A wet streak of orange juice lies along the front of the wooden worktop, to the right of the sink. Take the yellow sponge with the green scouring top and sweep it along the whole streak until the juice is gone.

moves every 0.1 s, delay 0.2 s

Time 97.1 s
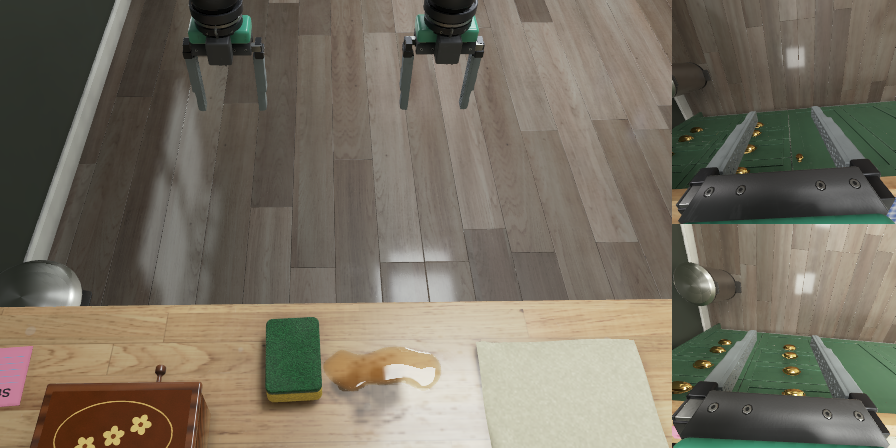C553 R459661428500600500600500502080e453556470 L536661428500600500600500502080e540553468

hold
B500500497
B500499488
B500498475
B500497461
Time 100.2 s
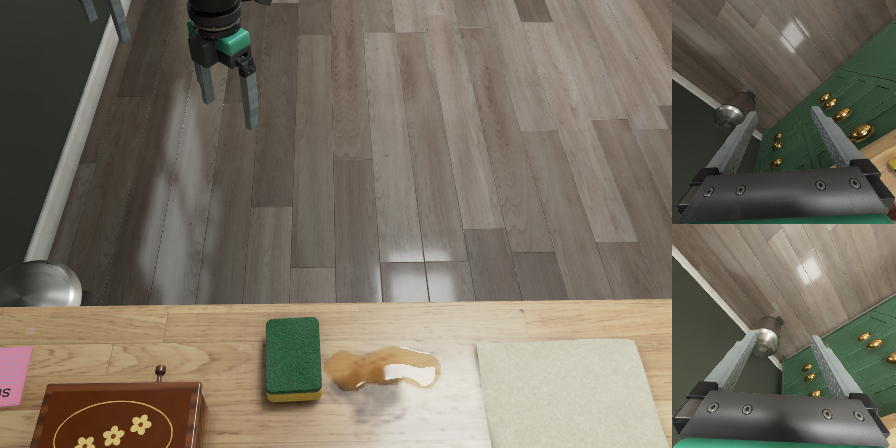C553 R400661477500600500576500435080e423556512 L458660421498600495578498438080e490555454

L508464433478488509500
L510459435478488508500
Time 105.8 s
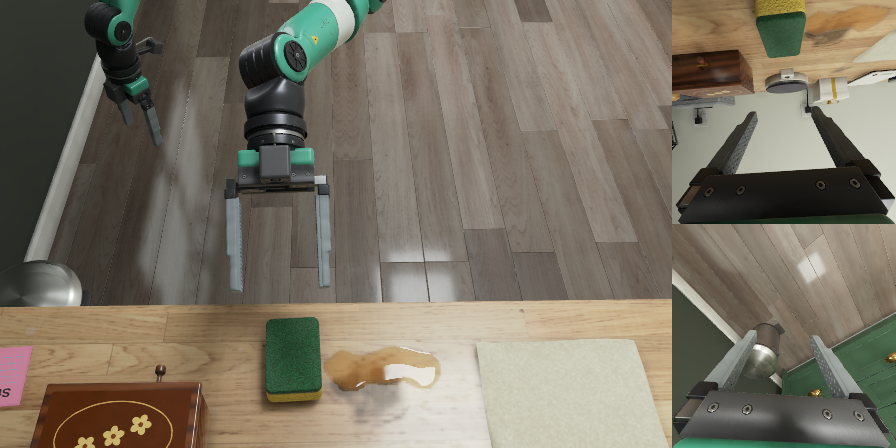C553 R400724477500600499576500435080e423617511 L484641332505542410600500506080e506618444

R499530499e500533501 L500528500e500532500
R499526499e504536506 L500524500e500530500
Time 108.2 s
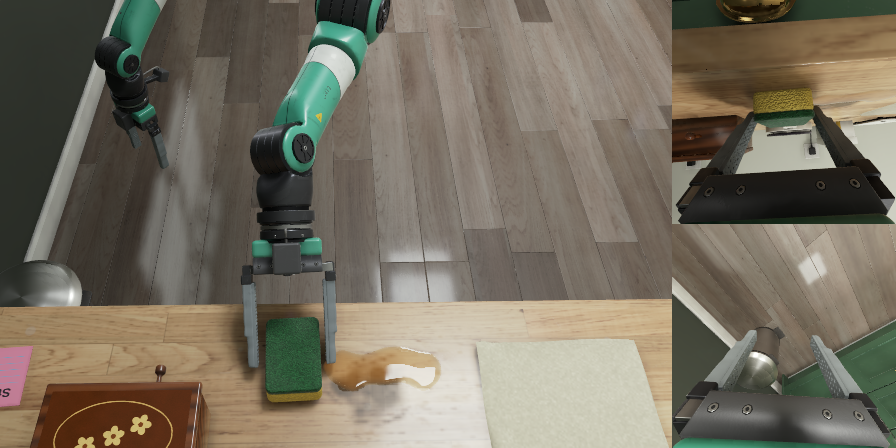C553 R400740477500600500576500435080e424635512 L485672327505560420600500506080e504620431

hold
hold
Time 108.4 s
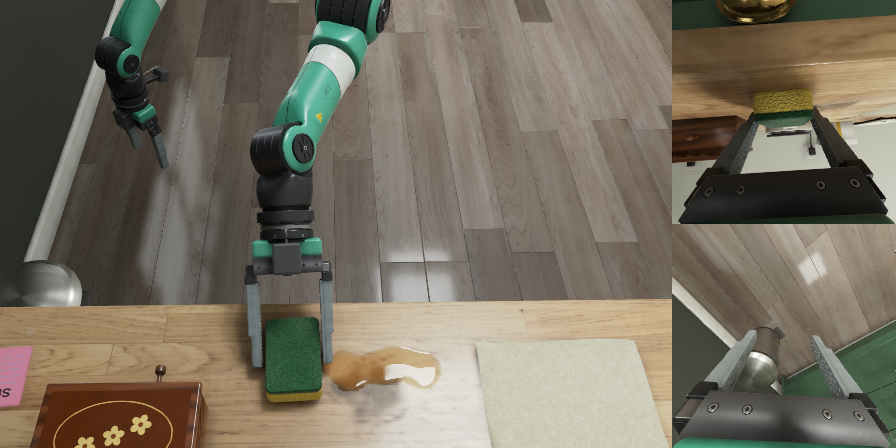C553 R400740477500600500576500435080e424635512 L485673327505560420600500506065e504620431

hold
hold
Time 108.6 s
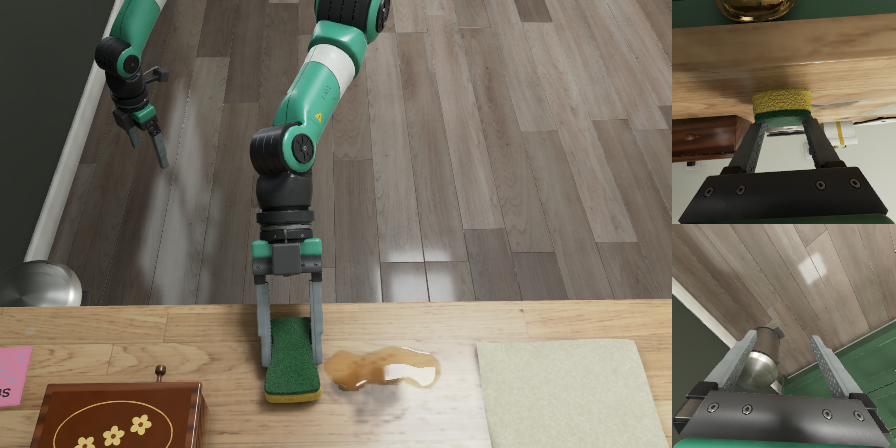C553 R400740477500600500576500435080e424635512 L485672326505560420600500506048e504620431

L507491499
L515483497499501500500
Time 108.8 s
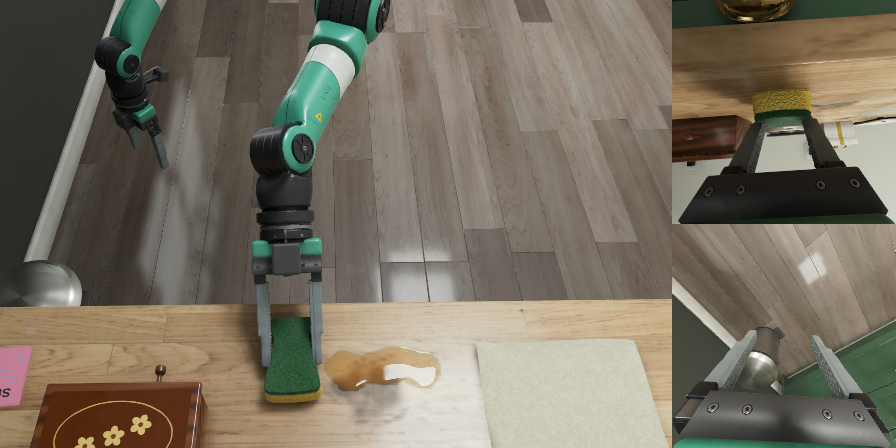C553 R400740477500600500576500435080e424635512 L485672326505560420600500506048e504620431

L525488496499503500500
L529500496500505500500
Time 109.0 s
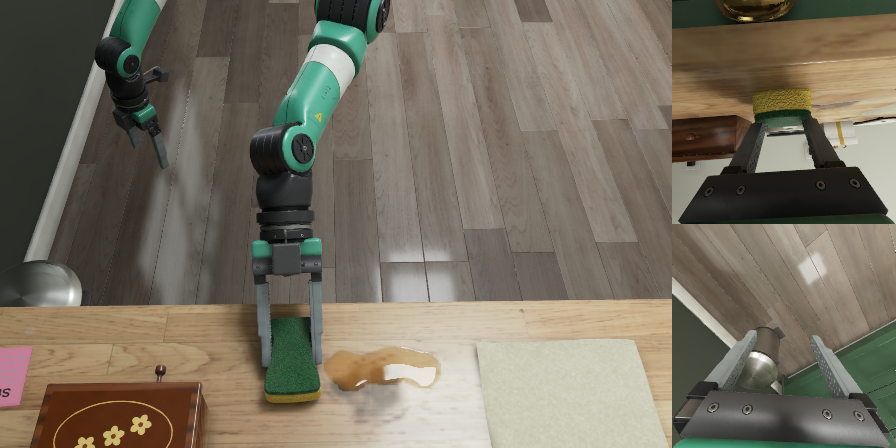C553 R400740477500600500576500435080e424635512 L485672326505560420600500506048e504620431

L527512498500505500500
L521516499500504500500
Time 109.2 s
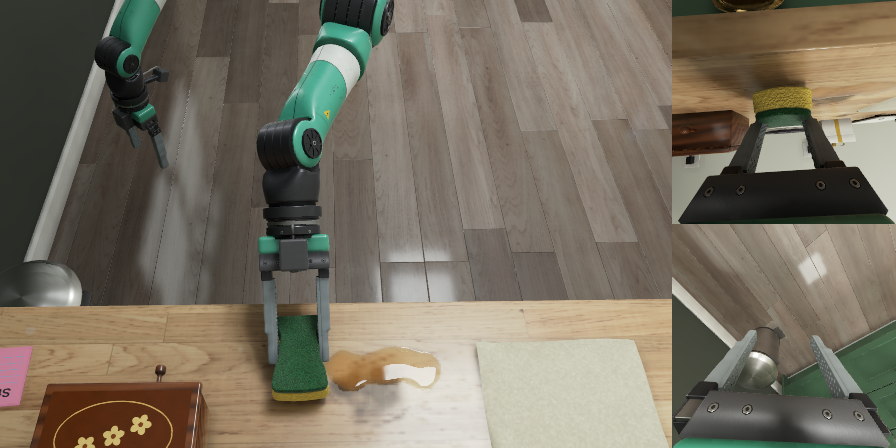C553 R400740477500600500576500435080e424635512 L488669326504560420600500505048e506622432

L512513500
L506508500
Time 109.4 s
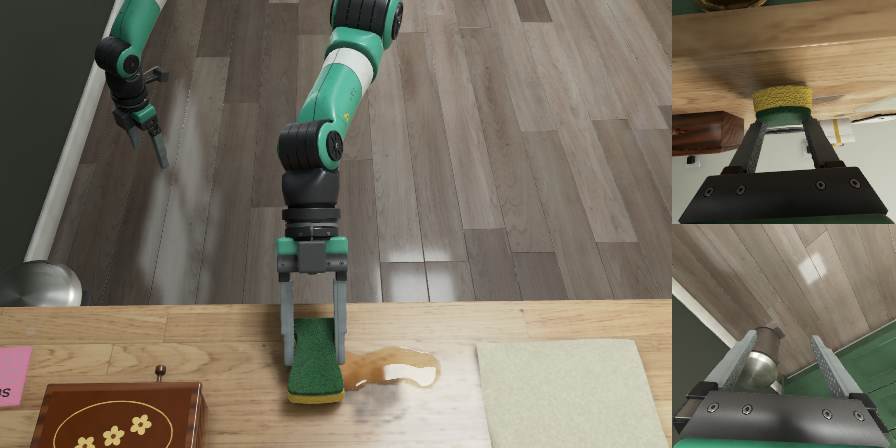C553 R400740477500600500576500435080e424635512 L493670325502560420600500502048e509624432

hold
hold
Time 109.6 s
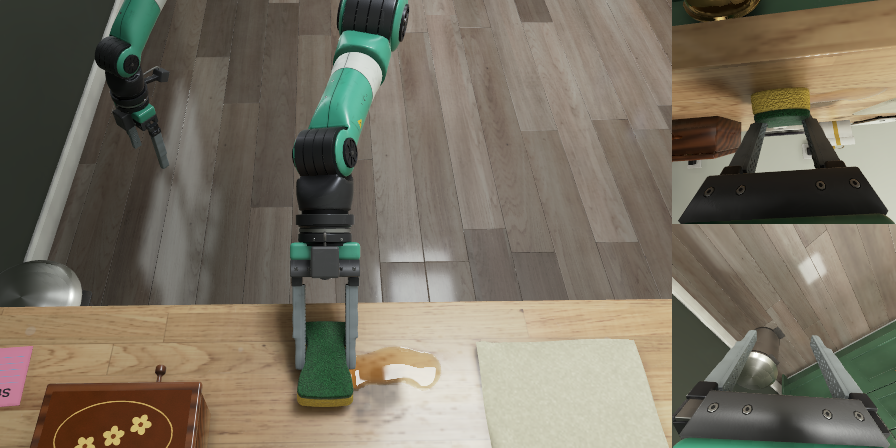C553 R400740477500600500576500435080e424635512 L495672325500560420600500501048e511625433

hold
hold
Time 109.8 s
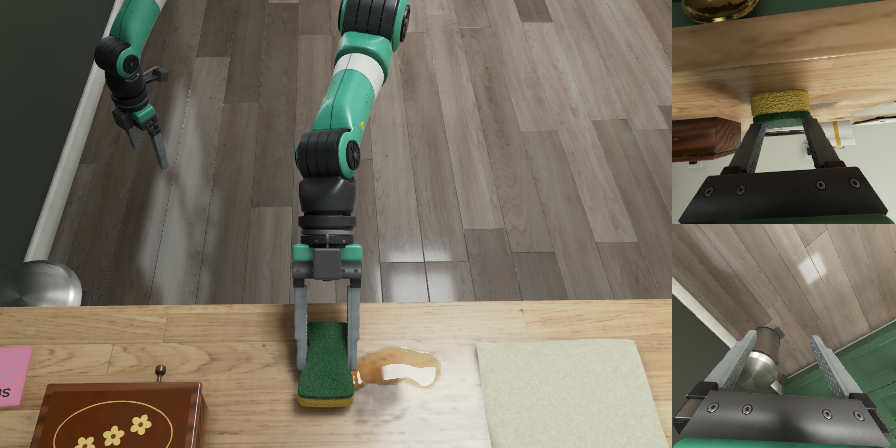C553 R400740477500600500576500435080e424635513 L496673325500560420600500500048e511625433

L511503501
L522503501
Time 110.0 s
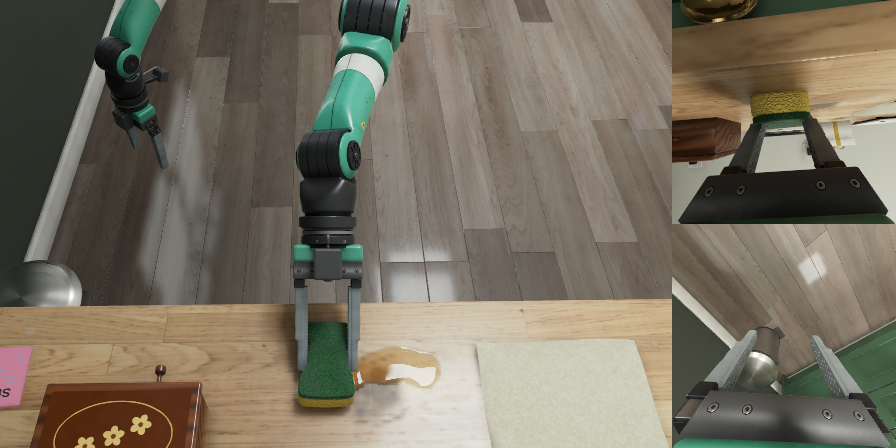C553 R400740477500600500576500435080e424635512 L496673325500560420600500500048e511625433

L532503502
L538503502
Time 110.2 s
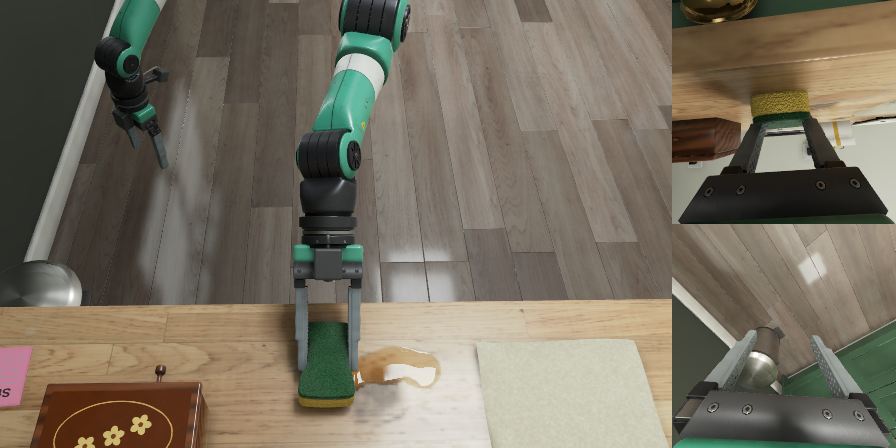C553 R400740477500600500576500435080e424635512 L496673325500560420600500500048e512626433

L540502502
L541502502
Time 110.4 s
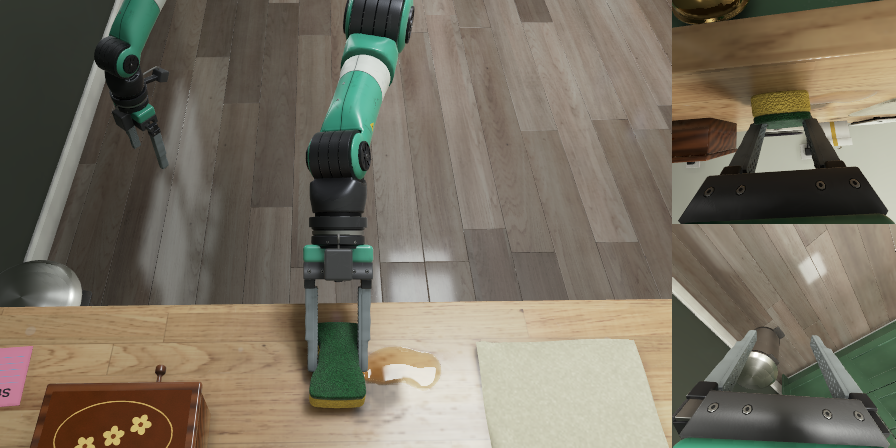C553 R400740477500600500576500435080e424635512 L500673325500560420600500500048e514627433

L541502501
L542503501
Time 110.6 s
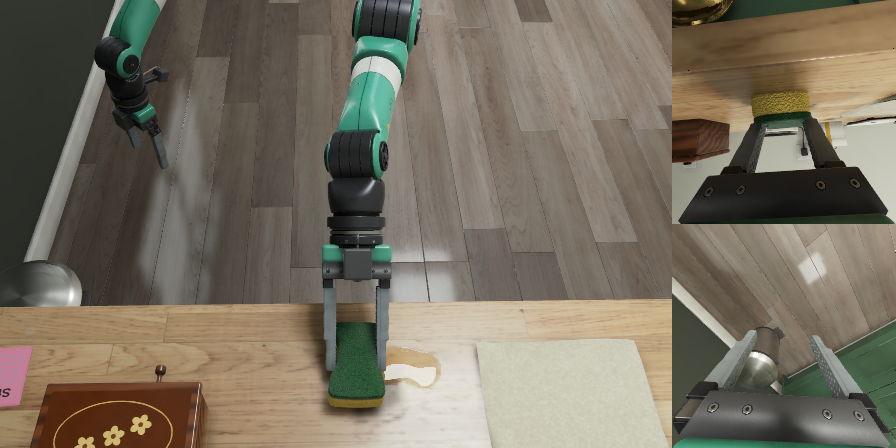C553 R400740477500600500576500435080e424635512 L506673325500560420600500500048e517629434

L542503501
L541502502
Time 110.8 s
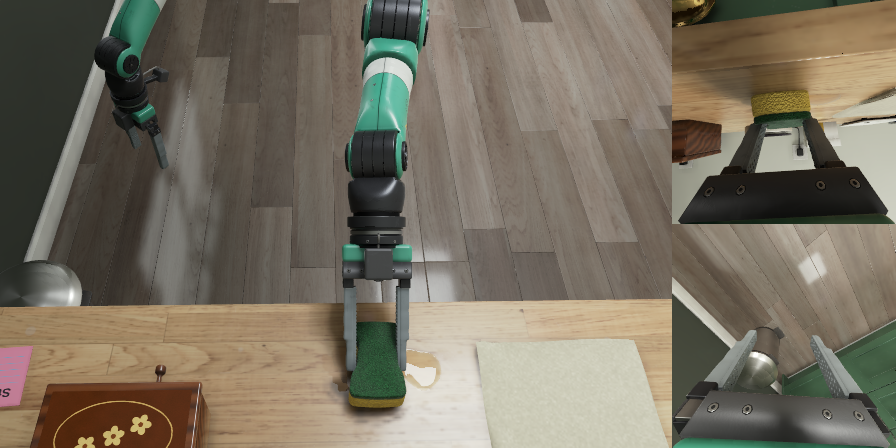C553 R400740477500600500576500435080e424635512 L512673325500560420600500500048e520630435

L539499502
L535494502500500500500
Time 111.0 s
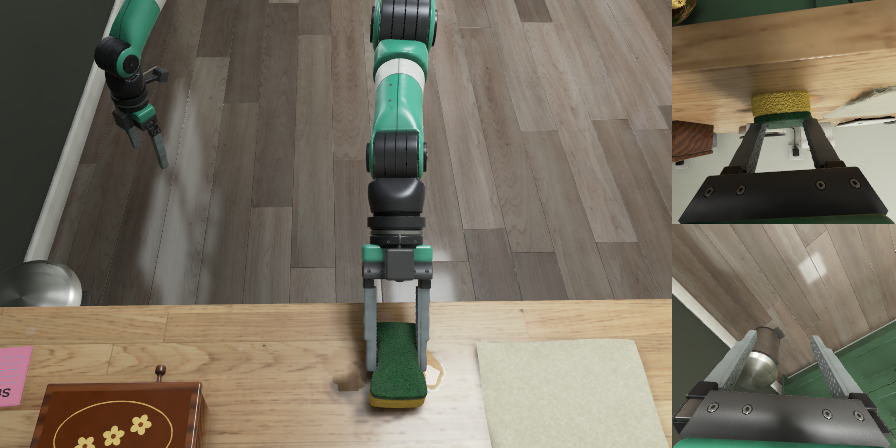C553 R400740477500600500576500435080e424635512 L518673325500560420600500500048e523630435

L526484501499500500500
L516473500498500500500
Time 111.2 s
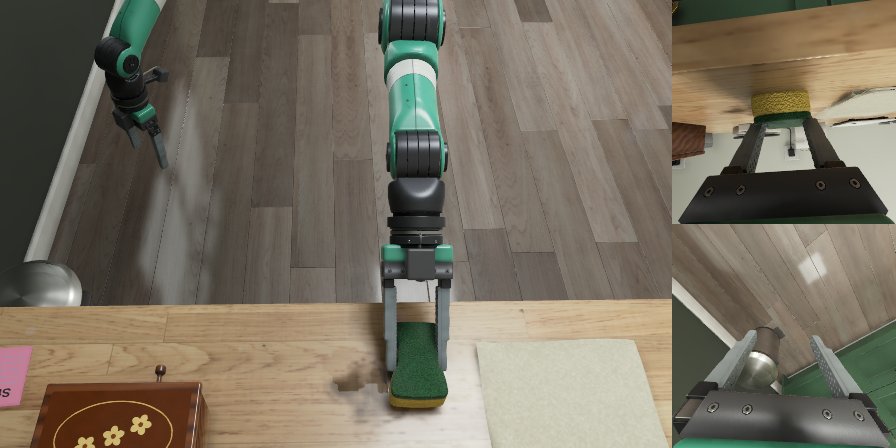C553 R400740477500600500576500435080e424635512 L524673325500560420600500500048e525631436

L507467499497500499500
L501468499
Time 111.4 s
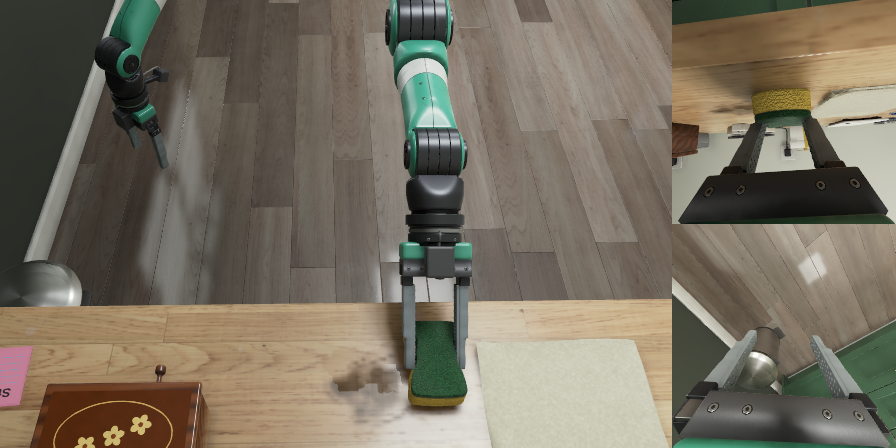C553 R400740477500600500576500435080e424635512 L529672325500560420600501500048e528631436

L500477500498500500500
hold
